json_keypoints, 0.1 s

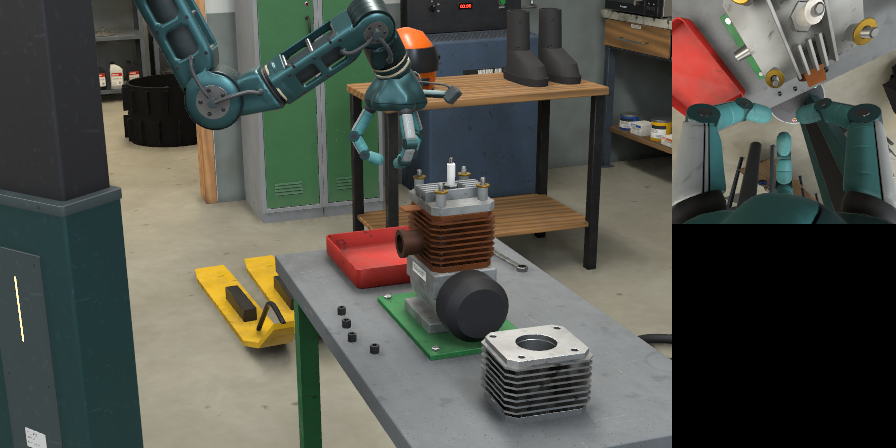R 333 -321 261, -8 1 -100, -99 10 8, 31, tips 0 -24 137, 20 12 136, -20 12 136. Base. Camera -1030 -1163 664, 78 55 -30, 57 -82 -3
{"arm": {"points": [343.0, -321.6, 380.5, 358.5, -323.6, 258.8, 307.7, -318.4, 263.1], "thumb": [0.0, -24.5, 136.6], "index": [20.5, 11.8, 136.4], "middle": [-20.5, 11.8, 136.2]}, "base": [0.0, 0.0, 0.000]}

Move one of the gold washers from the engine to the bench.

{"arm": {"points": [351.7, -338.7, 383.8, 372.4, -340.2, 262.8, 320.8, -336.4, 265.0], "thumb": [0.0, -24.4, 136.6], "index": [20.5, 12.4, 136.5], "middle": [-20.5, 12.4, 136.3]}}
